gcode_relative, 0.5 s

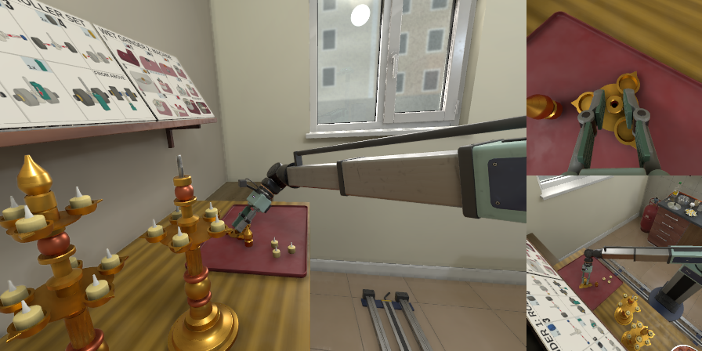R 714 -600 36, 61 43 -67, 58 -82 0, 24. Camera 474 121 403, 19 -95 -25, -98 -18 -6

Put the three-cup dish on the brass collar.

G91 G1 X-2.1 Y15.4 Z78.0 A0.0 B0.0 C0.2 S13.2
